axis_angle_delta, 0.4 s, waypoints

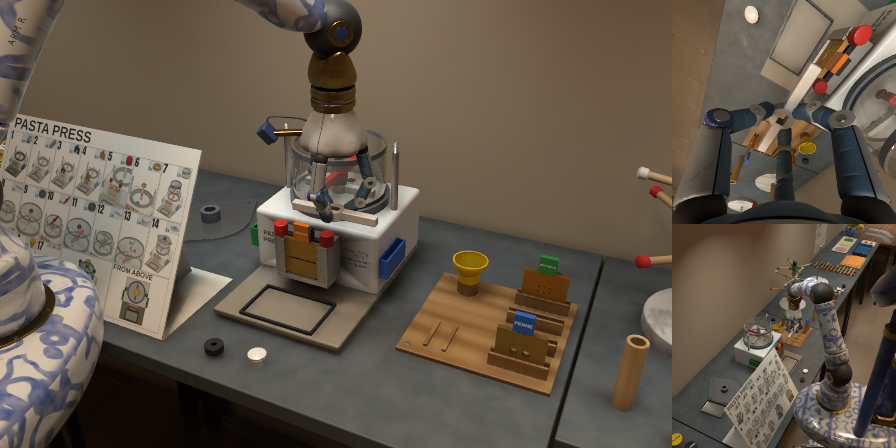R 327 -383 217, -2 0 -100, 97 -23 -2, 23, tips 0 -21 145, 15 9 144, -16 10 145. Base. Camera -490 -583 654, 85 21 -48, 23 -97 -2

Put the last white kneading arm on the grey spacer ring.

position: 12.6 2.4 6.0; rotation: 0.20 0.71 -0.68 2.1; gripper: 0.8; thumb: 0.0 2.7 -1.6; index: -2.6 -1.7 -1.9; middle: 2.7 -2.2 -2.3
